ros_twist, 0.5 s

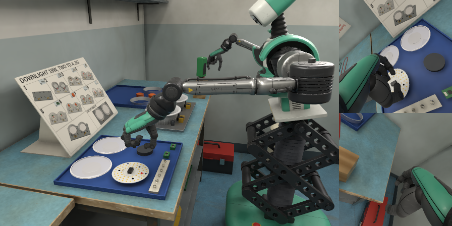R 383 -518 898, 1 -1 -100, 99 -17 1, 35, tips 15 13 125, 15 81 125, 6 43 74, -10 40 66, -22 39 59. L 508 552 854, -1 0 -100, -100 -7 1, 11, tips 18 -29 106, 18 -66 108, 6 -43 74, -10 -40 66, -22 -39 60. Base. Camera 263 1178 1229, 22 -91 -36, -97 -24 0

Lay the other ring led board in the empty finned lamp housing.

right_twist: {linear: {x: 0.000, y: 0.000, z: 0.000}, angular: {x: 0.00, y: 0.00, z: 0.00}}
right_gripper: {position: 0.035}
right_thumb: {thumb_x: 0.000, thumb_y: 0.000, thumb_z: 0.000}
right_index: {index_x: 0.000, index_y: 0.000, index_z: 0.000}
right_middle: {middle_x: 0.000, middle_y: 0.000, middle_z: 0.000}
right_ring: {ring_x: 0.000, ring_y: 0.000, ring_z: 0.000}
right_little: {little_x: 0.000, little_y: 0.000, little_z: 0.000}
left_twist: {linear: {x: -0.004, y: 0.069, z: 0.001}, angular: {x: -0.01, y: 0.00, z: 0.01}}
left_gripper: {position: 0.010}
left_thumb: {thumb_x: 0.000, thumb_y: 0.000, thumb_z: 0.000}
left_index: {index_x: 0.000, index_y: 0.000, index_z: 0.000}
left_middle: {middle_x: 0.000, middle_y: 0.000, middle_z: 0.000}
left_ring: {ring_x: 0.000, ring_y: 0.000, ring_z: 0.000}
left_little: {little_x: 0.000, little_y: 0.000, little_z: 0.000}
cmd_vel: {linear: {x: 0.000, y: 0.000}, angular: {z: 0.000}}
